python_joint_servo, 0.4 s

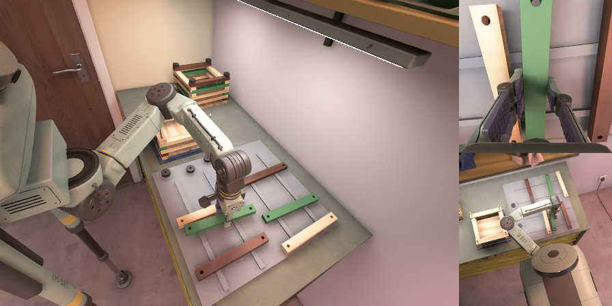R joints -39 107 79 124 -110 -89 -79, 570 -168 50, 0 0 -100, -12 -99 0, 29. Torso joints 618. Base. Camera 357 -448 674, 41 59 -69, 87 -49 10
arm.servo_j([-0.684, 1.868, 1.381, 2.165, -1.921, -1.558, -1.382])
arm.gripper.move(0.029)
torso.move(0.618)
base.move(0.000, 0.000, 0.000)

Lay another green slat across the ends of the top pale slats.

arm.servo_j([-0.864, 1.889, 1.210, 2.148, -2.033, -1.683, -1.253])
arm.gripper.move(0.020)
